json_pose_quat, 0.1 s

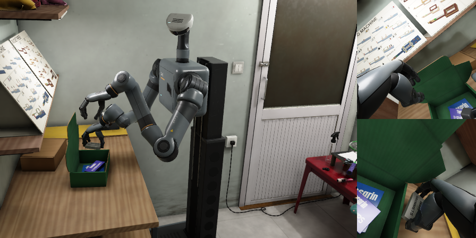R 477 -115 91, -1 -11 -99, 86 -51 5, 75, tips 16 4 124, 28 95 125, 6 96 125, -16 90 121. L 502 66 313, 25 -6 -97, -96 14 -25, 28, tips 17 -24 124, 26 -69 125, 6 -69 125, -15 -69 121. Base. Camera 639 1490 807, -34 -88 -34, -94 35 4
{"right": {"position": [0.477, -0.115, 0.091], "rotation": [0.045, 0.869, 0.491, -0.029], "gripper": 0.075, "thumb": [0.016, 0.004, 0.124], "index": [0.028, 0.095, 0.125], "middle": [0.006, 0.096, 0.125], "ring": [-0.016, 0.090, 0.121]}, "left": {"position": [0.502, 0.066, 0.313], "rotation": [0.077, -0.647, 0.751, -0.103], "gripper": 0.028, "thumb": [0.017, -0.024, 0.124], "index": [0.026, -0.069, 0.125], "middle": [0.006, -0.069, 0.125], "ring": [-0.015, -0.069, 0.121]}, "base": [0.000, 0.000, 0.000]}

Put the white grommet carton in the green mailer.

{"right": {"position": [0.480, -0.084, 0.077], "rotation": [0.043, 0.852, 0.521, -0.025], "gripper": 0.060, "thumb": [0.017, 0.019, 0.123], "index": [0.027, 0.086, 0.126], "middle": [0.006, 0.091, 0.125], "ring": [-0.016, 0.089, 0.121]}, "left": {"thumb": [0.017, -0.025, 0.124], "index": [0.025, -0.069, 0.125], "middle": [0.006, -0.069, 0.124]}}
